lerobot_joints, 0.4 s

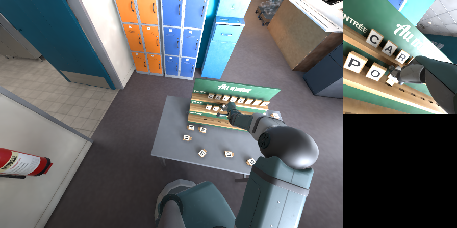R joints -50 51 93 -21 8, 499 549 134, 15 31 -94, 69 64 33, 0, tips 53 60 110, 20 42 64, 4 51 120. Torso joints 710. Base. Head 70 58. Camera -36 239 828, 18 50 -84, 94 -34 0
{"j1.pos": -49.8, "j2.pos": 51.3, "j3.pos": 93.1, "j4.pos": -21.0, "j5.pos": 8.1, "grip.pos": 0, "thumb_x.pos": 52.8, "thumb_y.pos": 60.4, "thumb_z.pos": 110.2, "index_x.pos": 20.1, "index_y.pos": 41.9, "index_z.pos": 63.8, "middle_x.pos": 4.3, "middle_y.pos": 51.4, "middle_z.pos": 119.8, "t1.pos": 710.2, "forward.pos": 0.0, "left.pos": 0.0, "turn_left.pos": 0.0, "pan.pos": 69.9, "tilt.pos": 57.6}

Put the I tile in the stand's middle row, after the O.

{"j1.pos": -49.5, "j2.pos": 53.5, "j3.pos": 90.0, "j4.pos": -19.5, "j5.pos": 8.2, "grip.pos": 0, "thumb_x.pos": 46.9, "thumb_y.pos": 64.7, "thumb_z.pos": 109.3, "index_x.pos": 20.1, "index_y.pos": 41.8, "index_z.pos": 63.8, "middle_x.pos": 4.7, "middle_y.pos": 49.0, "middle_z.pos": 118.7, "t1.pos": 710.3, "forward.pos": 0.0, "left.pos": 0.0, "turn_left.pos": 0.0, "pan.pos": 69.8, "tilt.pos": 57.6}
